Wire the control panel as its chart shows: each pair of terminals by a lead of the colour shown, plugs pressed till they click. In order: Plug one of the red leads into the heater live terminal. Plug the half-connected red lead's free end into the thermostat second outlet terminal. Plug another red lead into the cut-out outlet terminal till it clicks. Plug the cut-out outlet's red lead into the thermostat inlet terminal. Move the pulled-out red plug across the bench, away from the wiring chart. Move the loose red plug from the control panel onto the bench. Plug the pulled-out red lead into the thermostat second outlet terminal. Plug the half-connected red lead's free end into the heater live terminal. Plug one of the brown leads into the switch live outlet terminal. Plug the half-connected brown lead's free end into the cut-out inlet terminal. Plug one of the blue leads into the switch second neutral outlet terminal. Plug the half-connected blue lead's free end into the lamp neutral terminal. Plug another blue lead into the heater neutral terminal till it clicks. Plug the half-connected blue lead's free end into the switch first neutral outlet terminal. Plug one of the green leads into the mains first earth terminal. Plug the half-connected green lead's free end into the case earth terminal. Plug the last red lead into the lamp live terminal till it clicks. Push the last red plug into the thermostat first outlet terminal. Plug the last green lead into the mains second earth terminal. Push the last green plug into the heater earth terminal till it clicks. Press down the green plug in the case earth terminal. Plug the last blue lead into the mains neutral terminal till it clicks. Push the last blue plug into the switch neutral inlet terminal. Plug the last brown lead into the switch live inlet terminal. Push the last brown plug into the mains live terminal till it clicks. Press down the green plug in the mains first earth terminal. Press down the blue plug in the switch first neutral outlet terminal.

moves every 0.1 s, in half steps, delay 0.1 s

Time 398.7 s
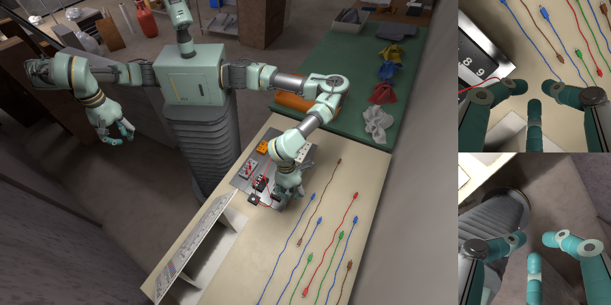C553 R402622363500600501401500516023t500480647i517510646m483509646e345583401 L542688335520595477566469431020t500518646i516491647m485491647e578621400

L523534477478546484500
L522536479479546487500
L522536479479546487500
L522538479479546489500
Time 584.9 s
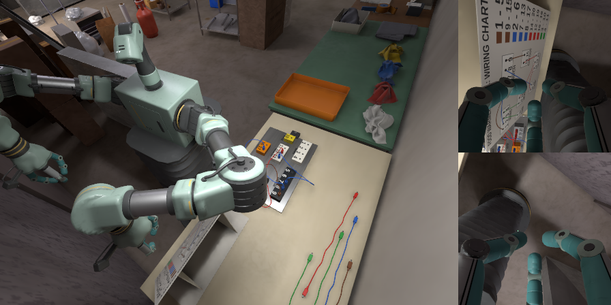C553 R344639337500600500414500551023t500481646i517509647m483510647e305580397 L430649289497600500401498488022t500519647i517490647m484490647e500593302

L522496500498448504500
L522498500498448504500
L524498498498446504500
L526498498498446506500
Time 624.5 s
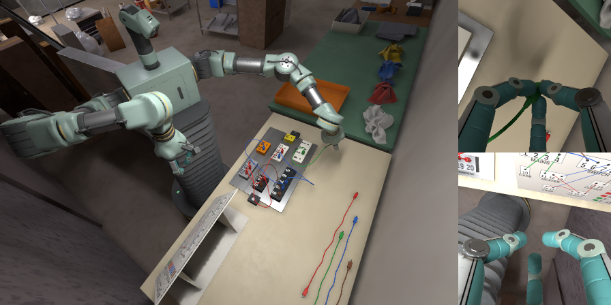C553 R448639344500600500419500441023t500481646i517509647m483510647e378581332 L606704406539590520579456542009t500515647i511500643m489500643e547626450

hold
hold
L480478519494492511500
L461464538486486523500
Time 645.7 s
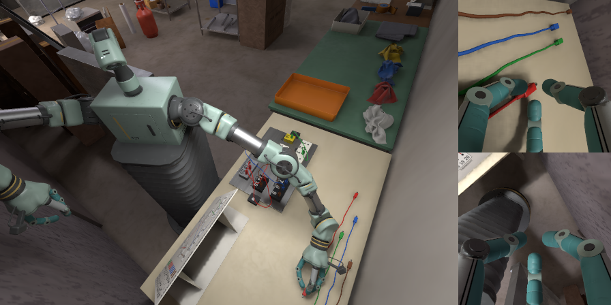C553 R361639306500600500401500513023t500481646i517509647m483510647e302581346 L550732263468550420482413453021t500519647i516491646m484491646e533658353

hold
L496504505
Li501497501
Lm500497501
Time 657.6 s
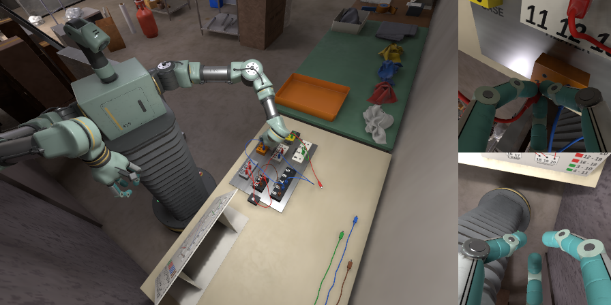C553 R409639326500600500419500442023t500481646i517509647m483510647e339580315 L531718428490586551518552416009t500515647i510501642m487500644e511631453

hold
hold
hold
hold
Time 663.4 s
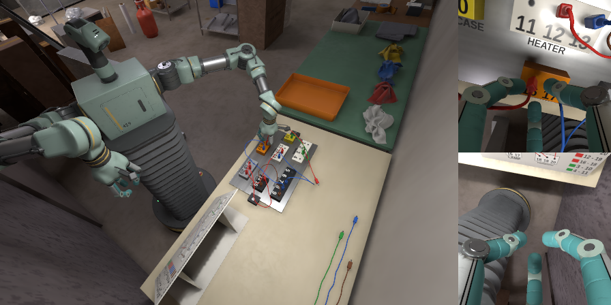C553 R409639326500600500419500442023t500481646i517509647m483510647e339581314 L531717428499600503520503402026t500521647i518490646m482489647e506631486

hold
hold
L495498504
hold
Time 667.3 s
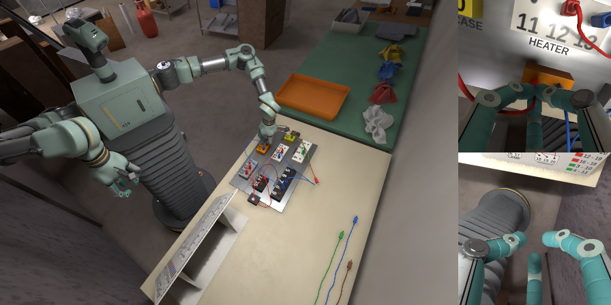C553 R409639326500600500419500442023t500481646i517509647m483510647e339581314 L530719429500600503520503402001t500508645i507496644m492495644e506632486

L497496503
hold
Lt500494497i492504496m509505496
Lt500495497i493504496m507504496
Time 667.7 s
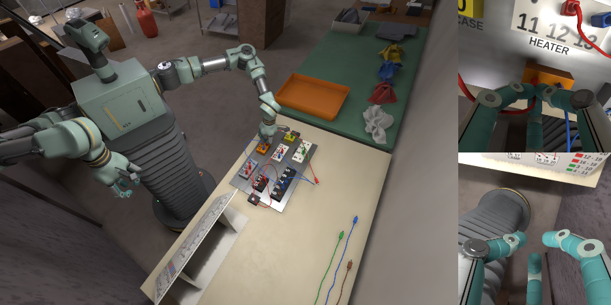C553 R409639326500600500419500442023t500481646i517509647m483510647e339581315 L530719429499600503520503402001t500509645i507496645m492496645e506631487

Lt500496498i494503497m506503497
Li495502498m505502498
Lt500497499i496502498m504502498
L499498503t500500499i499500499m501500499
Lt500506500i505497500m496497500
Lt500509501i509494501m492495501
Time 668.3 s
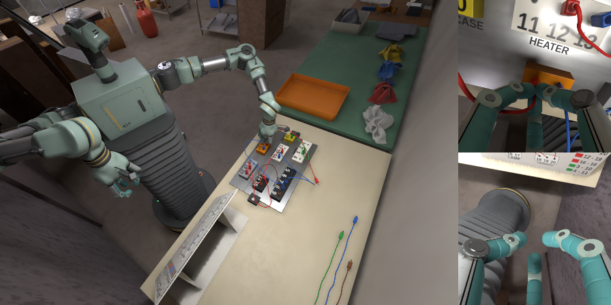C553 R409639326500600500419500442023t500481646i517509647m483510647e339580315 L530719429499600503520503402003t500510646i508496645m491495645e506631487

Lt500509502i509494502m492495502
Lt500505501i507495502
Li505497501
L496494500
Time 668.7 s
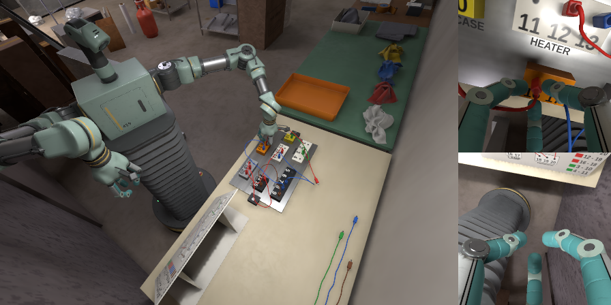C553 R409639326500600500419500442023t500481646i517509647m483510647e339581314 L531719429499600503520504402022t500519647i517490647m484490647e506631487

L496492500
L497478499
L498462501
L497436499i499500500
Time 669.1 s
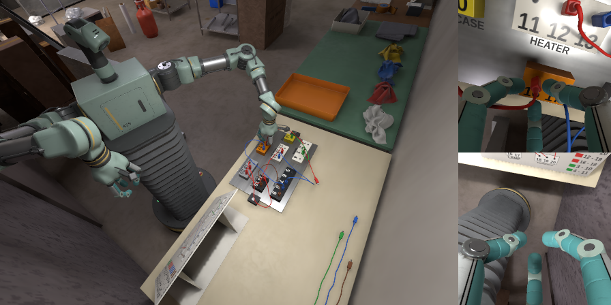C553 R409639326500600500419500442023t500481646i517509647m483510647e339580315 L530718429499600503520504402024t500519647i519489647m483490647e505631488

L497416499
L497406499
L496408502i499501500
L496424502
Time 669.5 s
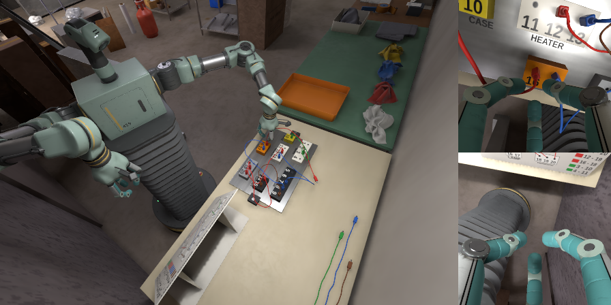C553 R409639326500600500419500442023t500481646i517509647m483510647e339580315 L531706429499600503520503402024t500519647i518489647m483490647e504628491

L496442502
L496464502
hold
hold
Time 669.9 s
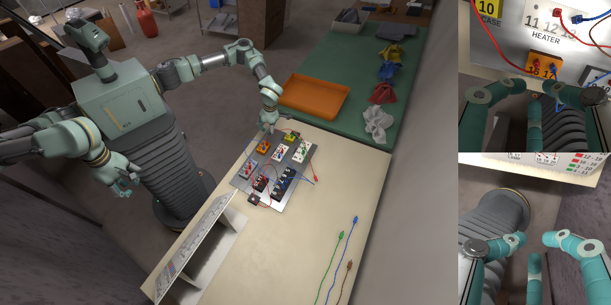C553 R409639326500600500419500442023t500481646i517509647m483510647e339581314 L530698429499600503520503402023t500519647i517490647m483490647e504627492

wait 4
L497496499
hold
hold
B503501500
B513505500
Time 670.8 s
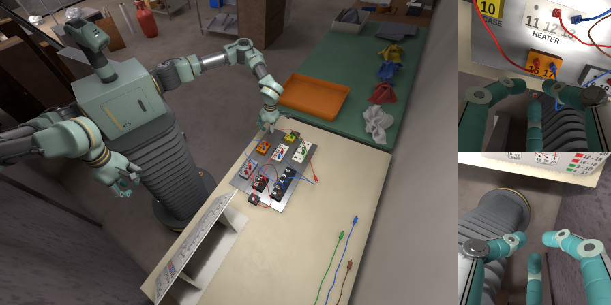C553 R409639326500600500419500442023t500481646i517509647m483510647e339581315 L530697429499600503520503402023t500519647i517490647m483490647e504627492

B525510501
B536514502
B541515502
B540515501
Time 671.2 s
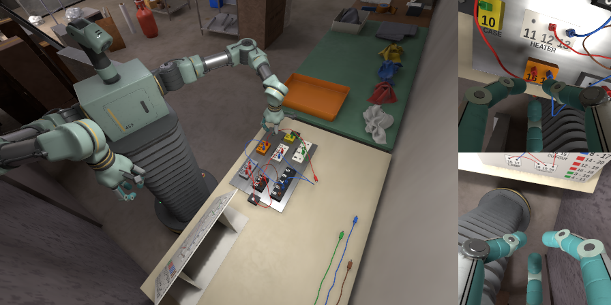C553 R416639322501600500419500442023t500481646i517509647m483510647e348581309 L537696425500600503520503402023t500519647i517490647m483490647e512627486

B532512501
B519507501
hold
hold
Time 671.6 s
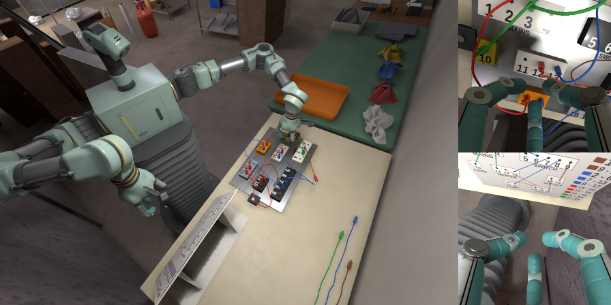C553 R431640312499600500419500441023t500481646i517509647m483510647e358580301 L552698416498600504521504402023t500519647i517490647m483490647e523627480

hold
hold
hold
hold
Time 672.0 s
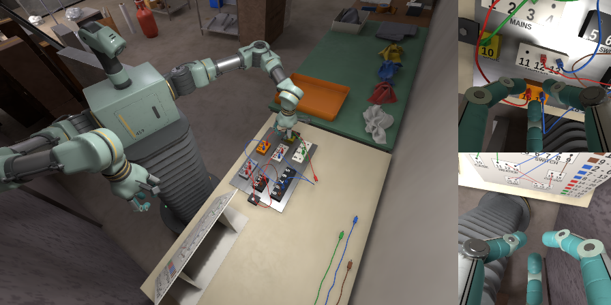C553 R428639314501600500419500441023t500481646i517509647m483510647e359581301 L549696418499600503521503402023t500519647i517490647m483490647e523627479

hold
hold
hold
hold
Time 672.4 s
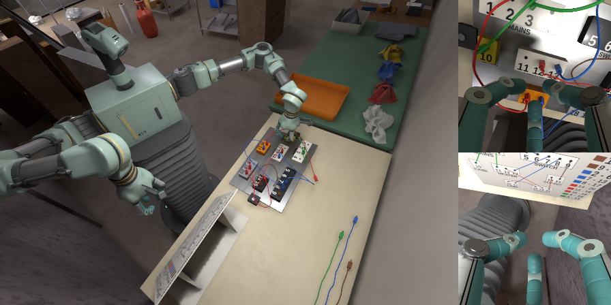C553 R430639313500600500419500441023t500481646i517509647m483510647e359581301 L551697417499600504521504402023t500519647i517490647m483490647e523627480

hold
hold
hold
L511500489495500498500t500499500i499500500m501501500
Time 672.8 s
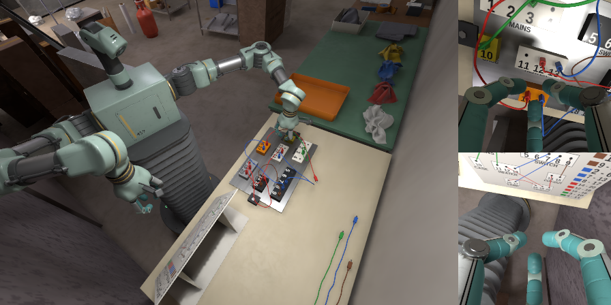C553 R429639314500600500419500441023t500481646i517509647m483510647e359581301 L550697417499600503521503402023t500519647i517490647m483490647e523627480

L522500476488500498500t500496499i495503498m505503498
L543502456479500496500t500499500i499500500m501501500
L560504441472500494500i499500500
L579508424464500491500
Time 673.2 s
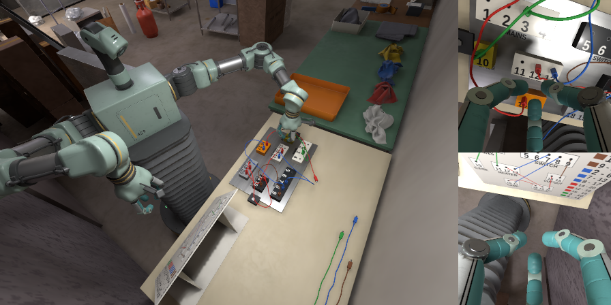C553 R429639314500600500419500441023t500481646i517509647m483510647e359581301 L553697414500600499521499402017t500517646i515492646m486492646e524627478

L591512412457498490500
L597518406452498489500
L599524405450498488500
L596538408450498488500
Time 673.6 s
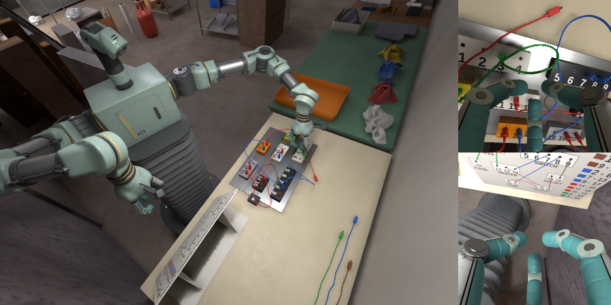C553 R429639313500600500419500441023t500481646i517509647m483510647e359581301 L569700398504597475521475406020t500518647i515491646m484491647e527630469

L587558416450496488500
L565584436452496488500
L542604461453496487500
L521608483460496488500
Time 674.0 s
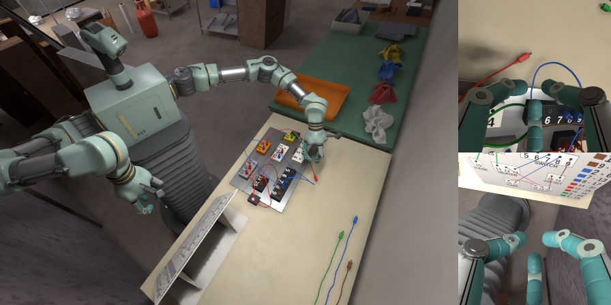C553 R429639314500600500419500441023t500481646i517509647m483510647e359580301 L581708386508588453520453414020t500518647i515491646m484491647e528636462

L508598499466494490500
L502576504475494493500
L498556505484496494500
L497532503
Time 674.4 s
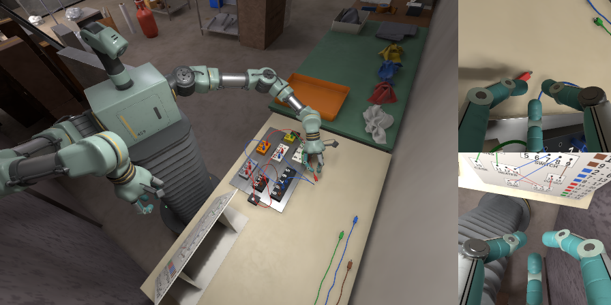C553 R429639314500600500419500441023t500481646i517509647m483510647e359580301 L584725383514576437519435426020t500518647i515491646m484491647e526650461

hold
hold
hold
hold
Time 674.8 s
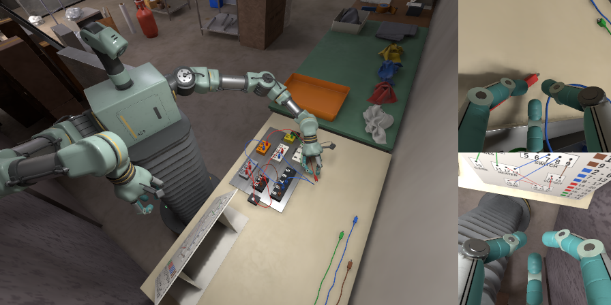C553 R429639313500600500419500441023t500481646i517509647m483510647e359580301 L584728383516574435518433428020t500518647i515491646m484491647e525652461

L500500489503508501500m501500500
L502502480507518501500
L503508471509526501500
L503514471509526501500
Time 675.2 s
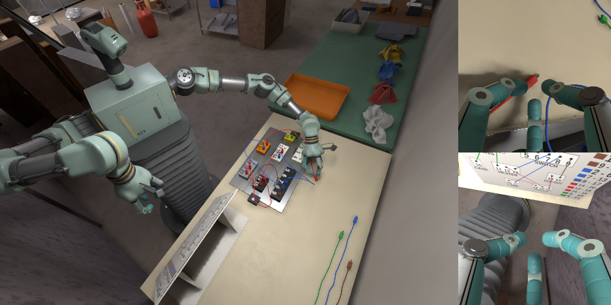C553 R429639314500600500419500441023t500481646i517509647m483510647e359580301 L585729382512576436515435426019t500518647i515491646m485491647e526653458

L500518478506520500500
L497518488
L492514497
L485512500
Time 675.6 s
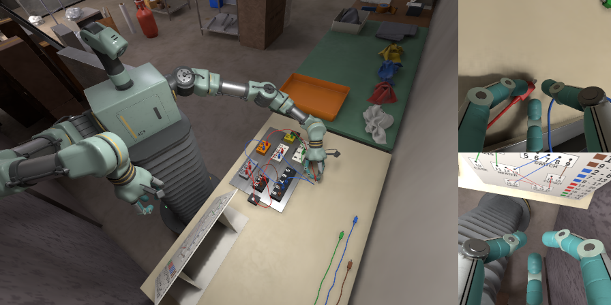C553 R429639313500600500419500441023t500481646i517509647m483510647e359580301 L585732378505578437507437423019t500518647i515491646m485491647e526657447

L484514502
L485518500
L489514500
L491510499m499499500
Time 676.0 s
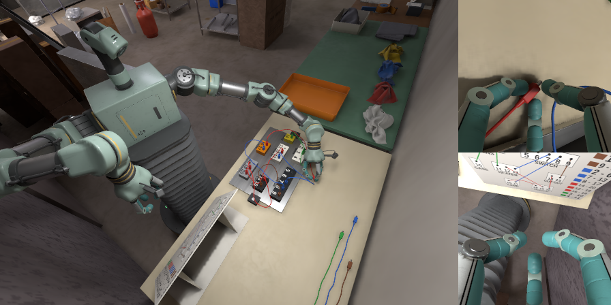C553 R429639314500600500419500441023t500481646i517509647m483510647e359580301 L584734378505578437507437423018t500518647i515492646m486493646e525658448

Li500498501
Lm498497501
Lt500499500i500496502m497496502
Li500495502m497495502
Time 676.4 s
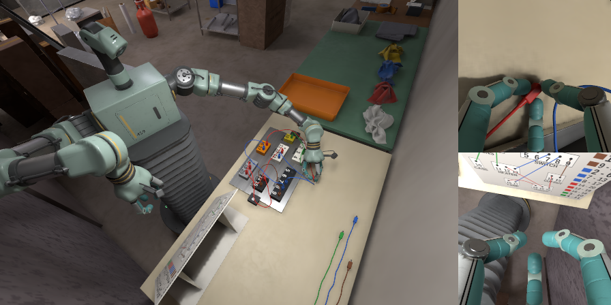C553 R429639314500600500419500441023t500481646i517509647m483510647e359580301 L584735378505578437507437423016t500518647i515495645m486494645e525659447

hold
Lt500498500i484506491m515507492
Li483506490m516507491
Li486505492m514505493
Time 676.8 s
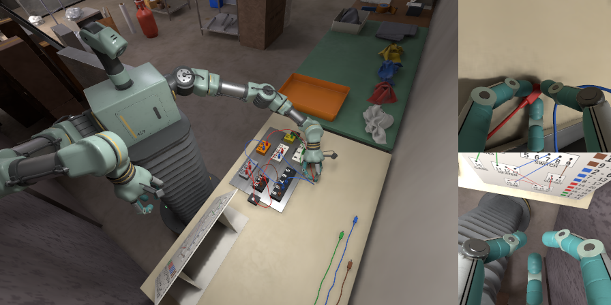C553 R429639314500600500419500441023t500481646i517509647m483510647e359581301 L583736378505578437507437423011t500517647i511497643m488497644e525659447

Lt500498500i487501494m513501494
Lt500497499
Lt500496499
Lt500495498
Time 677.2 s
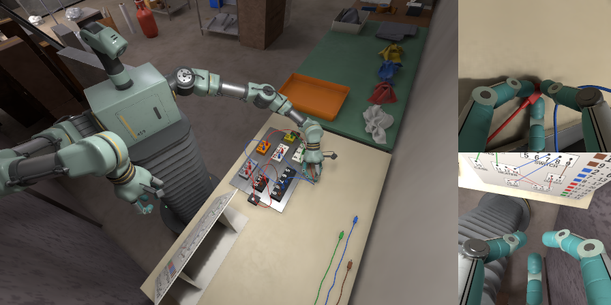C553 R429639314500600500419500441023t500481646i517509647m483510647e359580301 L583736378505578437507437423010t500516647i511497643m489497644e525659447

hold
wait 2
Lt500500499i484506490m516506490
hold
hold
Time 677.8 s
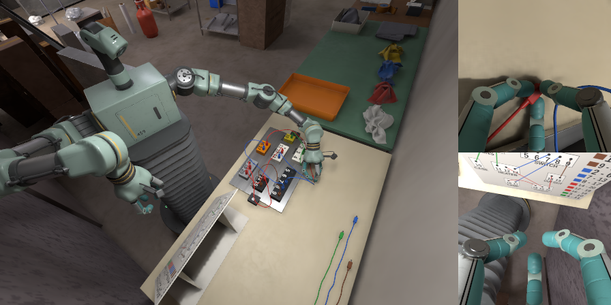C553 R429639314500600500419500441023t500481646i517509647m483510647e359580301 L583736378505578437507437423011t500517647i511499643m489498643e525659447

Lt500497499i484503491m516504491
Lt500495499m516503491
Lt500493499
Lt500491499
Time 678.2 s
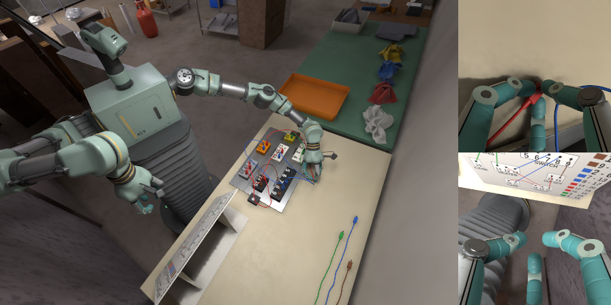C553 R429639314500600500419500441023t500481646i517509647m483510647e359580301 L583736378505578437507437423010t500517647i511499643m489499643e525659447

hold
hold
Lt500500497
Lt500500495
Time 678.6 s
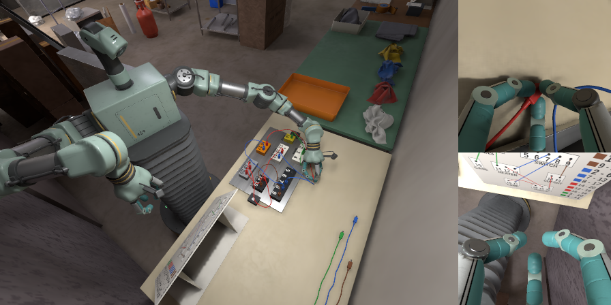C553 R429639314500600500419500441023t500481646i517509647m483510647e359580301 L583735378505578437507437423009t500516648i511499643m489499643e525659447

Lt500501495
Lt500498495
Lt500496498
Lt500495502
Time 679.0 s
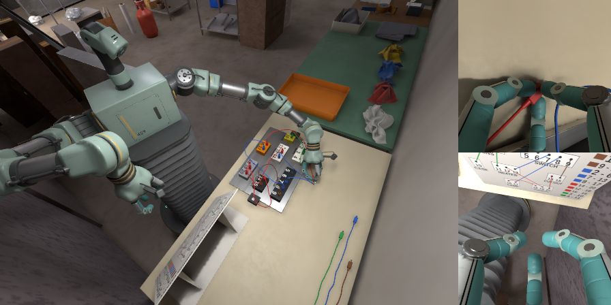C553 R429639314500600500419500441023t500481646i517509647m483510647e359580301 L583736378505578437507437422010t500516643i511499643m489499643e525659447

hold
L494492500
hold
hold
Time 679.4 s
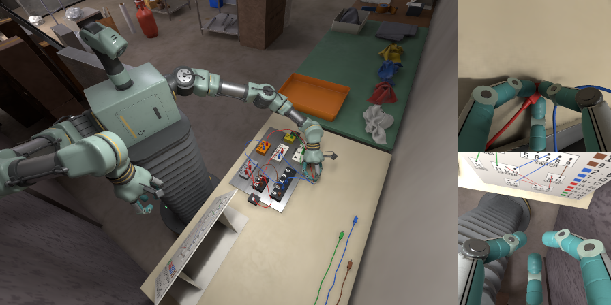C553 R429639314500600500419500441023t500481646i517509647m483510647e359580301 L583735378505578437507437423008t500514646i511499643m489499643e525659447

hold
hold
L496480502502498499500t500497499
L494460500504494500500
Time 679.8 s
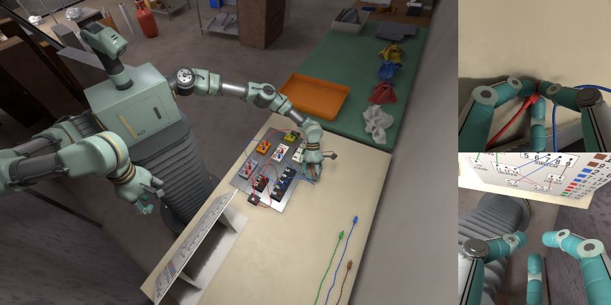C553 R429639314500600500419500441023t500481646i517509647m483510647e359580301 L583735378505578437507437422008t500514646i511499643m489499643e525658448

L494428500509488501500
L487404501514480503500e519412542
L483380501519472503500
L477368501524466505500
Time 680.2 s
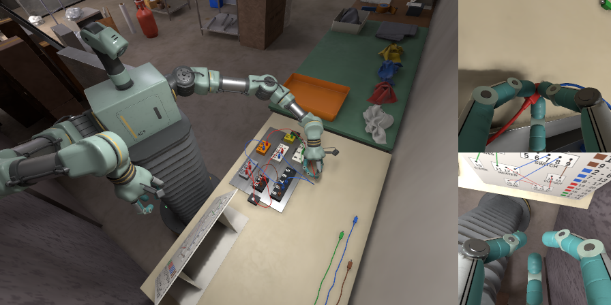C553 R429639314500600500419500441023t500481646i517509647m483510647e359581301 L582723378510582443514443419008t500513645i511499643m489499643e528646455

L473360503527460508500
L474356504528458510500
L476354506528456510500
L478354505529456512500
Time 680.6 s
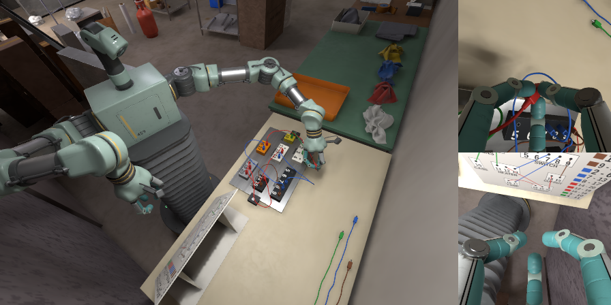C553 R429639314500600500419500441023t500481646i517509647m483510647e359581301 L579704379516589456531454417008t500513645i511499643m489499643e529634459

L477354503528456515500
L477360503526460515500
L481396501520470511500
L487438501
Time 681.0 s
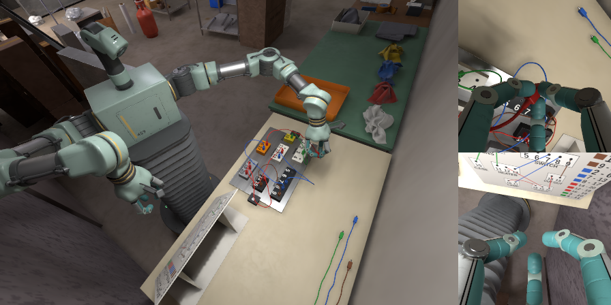C553 R429639314500600500419500441023t500481646i517509647m483510647e359581301 L577683380518595473552468421008t500513645i511499643m489499643e529623457

L492474501506492504500
hold
hold
L496496500
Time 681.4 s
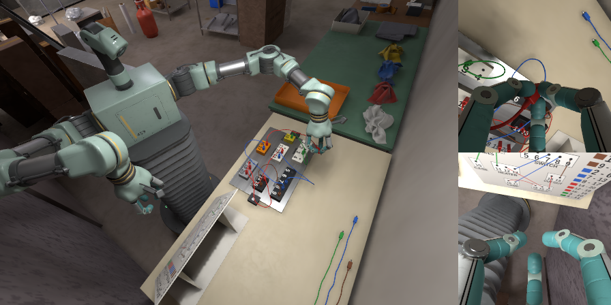C553 R429639314500600500419500441023t500481646i517509647m483510647e359581301 L576678380517596478557472423008t500513645i511499643m489499643e529619455

L489474500503494503500
L476434504510482509500
L456402508517470515500
L432388513520462518500
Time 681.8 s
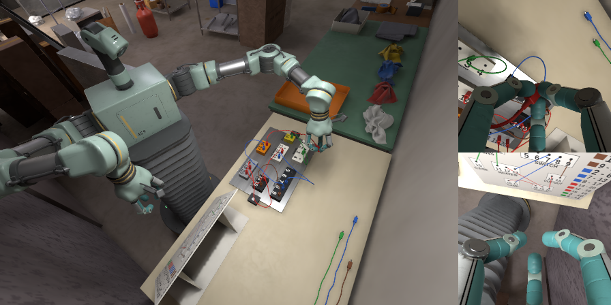C553 R429639314500600500419500441023t500481646i517509647m483510647e359581301 L573671381515597482563477426008t500513645i511499643m489499643e529615453

L409400520522460521500
L390420526523458523500e489446494
L377448533521458524500e490458506
L369470535519458525500
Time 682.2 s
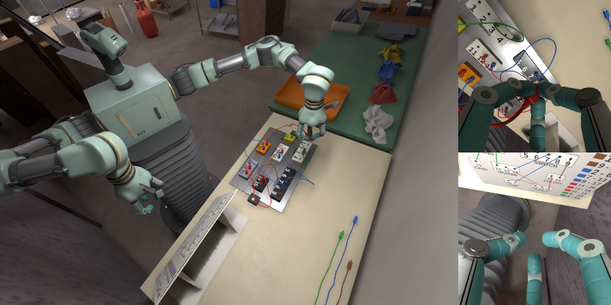C553 R429639313500600500419500441023t500481646i517509647m483510647e359580301 L558658384506600495580493441008t500513645i511499643m489499643e527606452

L366494536518458527500
L364514537516458528500
L369536535514458529500
L379560533512458530500
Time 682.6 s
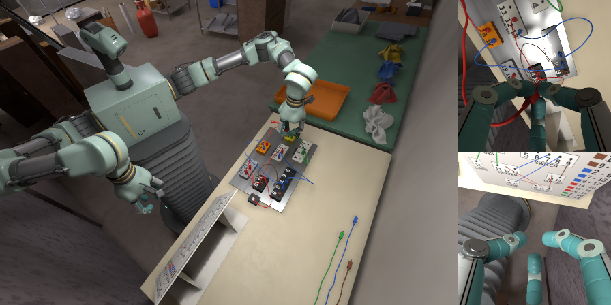C553 R429639314500600500419500441023t500481646i517509647m483510647e359580301 L540658389494600503590507458008t500513645i511499643m489499643e527605456

L396582530510458530500
L413602525509458531500
L429616521507458532500
L444626517504458531500
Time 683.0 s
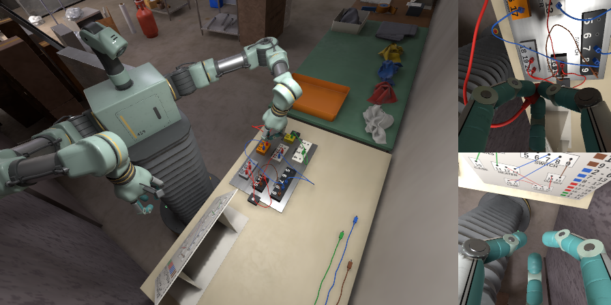C553 R429639314500600500419500441023t500481646i517509647m483510647e359580301 L522674394475597505595525482008t500513645i511499643m489499643e528616461

L452630515502458532500
L460632514500458530500
L462632513499458529500
L469630513498460527500e497550514
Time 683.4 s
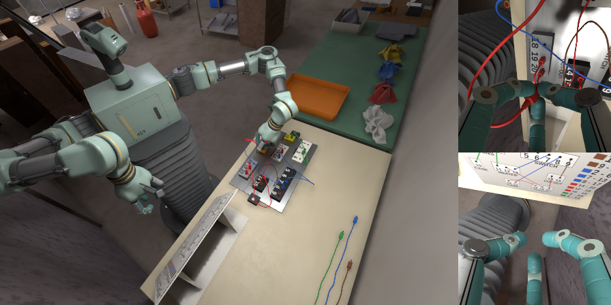C553 R429639314500600500419500441023t500481646i517509647m483510647e359580301 L515695396458591499591542504008t500513645i511499643m489499643e528627465

L474618511498468522500
L482604508498478516500
L489584505498486510500
L493564503
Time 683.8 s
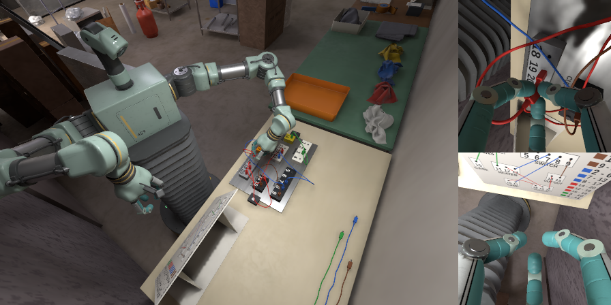C553 R429639314500600500419500441023t500481646i517509647m483510647e359581301 L512712397450586491584551517008t500513645i511499643m489499643e528633466

L496542502
hold
L498508501
L498500501499500498500
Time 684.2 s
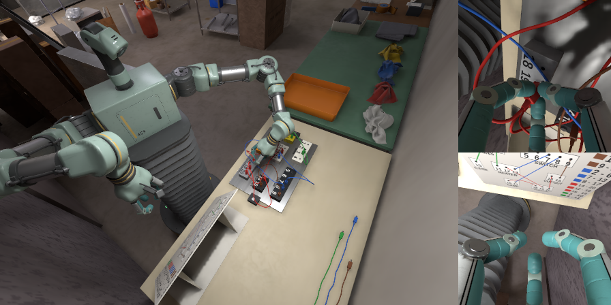C553 R429639314500600500419500441023t500481646i517509647m483510647e359581301 L512718397449585490584552518008t500513645i511499643m489499643e528636465

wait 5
L498498501
hold
hold
hold
L502502514499500513500
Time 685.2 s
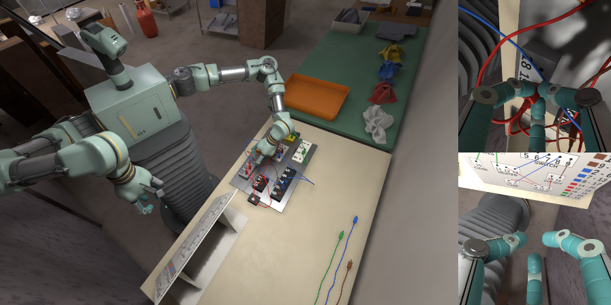C553 R429639314500600500419500441023t500481646i517509647m483510647e359581301 L512718397450586490584552517008t500513645i511499643m489499643e528636465

L505506524495500526500
L506510526495500526500
L502512516496500517500
L497512508
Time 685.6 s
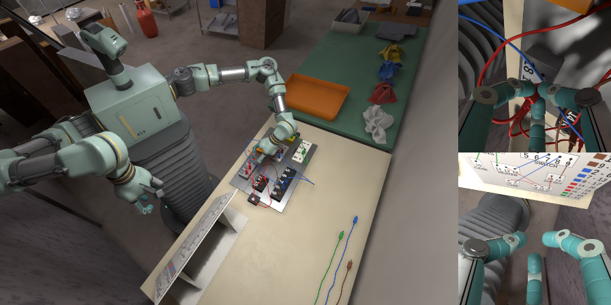C553 R429639314500600500419500441023t500481646i517509647m483510647e359581301 L513719400442580489579559517008t500513645i511499643m489499643e527637465

L494510500
L485504495
L479500491
L472498490
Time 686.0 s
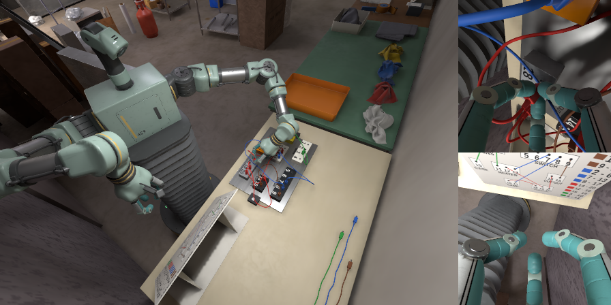C553 R429639314500600500419500441023t500481646i517509647m483510647e359581301 L513721400439578488577562516008t500513645i511499643m489499643e527638464

L469496489
L475496493
L485496495
L501494502
